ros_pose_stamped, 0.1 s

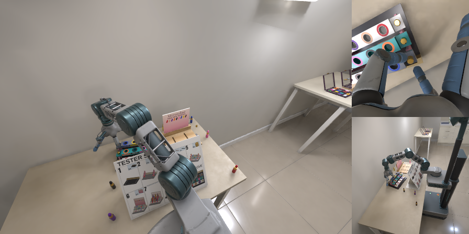R 654 233 130, 0 0 -100, 99 15 0, 26, tips 0 -23 157, 120 0 142, 0 23 157, -120 0 142. Base. Camera 17 126 759, 70 -33 -63, -43 -90 0
pose: {position: {x: 0.6537, y: 0.2328, z: 0.1295}, orientation: {x: 0.651, y: 0.759, z: -0.002, w: 0.001}}
gripper: {position: 0.0261}
thumb: {thumb_x: 0.0000, thumb_y: -0.0226, thumb_z: 0.1574}
index: {index_x: 0.1202, index_y: 0.0000, index_z: 0.1416}
middle: {middle_x: 0.0000, middle_y: 0.0226, middle_z: 0.1575}
ring: {ring_x: -0.1195, ring_y: 0.0000, ring_z: 0.1422}
base: {forward: 0.0000, left: 0.0000, turn_left: 0.000}

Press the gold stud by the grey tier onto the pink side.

pose: {position: {x: 0.6538, y: 0.2330, z: 0.1296}, orientation: {x: 0.651, y: 0.759, z: -0.002, w: 0.001}}
gripper: {position: 0.0207}
thumb: {thumb_x: 0.0000, thumb_y: -0.0176, thumb_z: 0.1574}
index: {index_x: 0.1242, index_y: 0.0000, index_z: 0.1376}
middle: {middle_x: 0.0000, middle_y: 0.0176, middle_z: 0.1575}
ring: {ring_x: -0.1245, ring_y: 0.0000, ring_z: 0.1382}
